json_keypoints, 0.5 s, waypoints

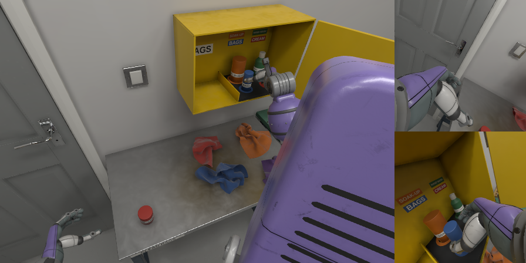R 706 -391 385, 80 25 -54, 31 -95 2, 58, tips 15 10 124, 21 83 126, 4 83 126, -13 83 122. L 450 316 172, 43 -75 -50, -87 -50 0, 80, tips 15 1 125, 21 -94 125, 4 -94 125, -13 -95 122. Base. Camera 89 118 824, 65 -28 -70, -38 -92 2
{"right": {"points": [609.7, -421.7, 449.6, 694.1, -354.5, 384.2, 718.3, -428.4, 385.7], "thumb": [15.4, 10.2, 124.0], "index": [20.8, 82.7, 125.6], "middle": [3.7, 83.3, 125.8], "ring": [-12.6, 83.4, 121.9]}, "left": {"points": [397.4, 405.9, 232.0, 406.2, 290.8, 172.1, 492.9, 341.0, 172.2], "thumb": [14.9, 1.0, 124.5], "index": [20.7, -94.3, 125.3], "middle": [3.6, -94.1, 125.3], "ring": [-12.9, -95.0, 121.7]}, "base": [0.0, 0.0, 0.000]}

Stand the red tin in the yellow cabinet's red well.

{"right": {"points": [523.2, -449.8, 460.9, 607.4, -382.4, 395.4, 631.7, -456.5, 396.8], "thumb": [15.3, 9.5, 124.4], "index": [20.8, 82.9, 125.7], "middle": [3.8, 83.4, 125.8], "ring": [-12.6, 83.0, 121.8]}, "left": {"points": [397.6, 406.1, 232.1, 406.2, 291.0, 172.2, 493.2, 341.3, 172.3], "thumb": [15.0, 1.4, 124.3], "middle": [3.6, -94.2, 125.3], "ring": [-12.8, -95.1, 121.7]}, "base": [0.1, 0.0, 0.000]}
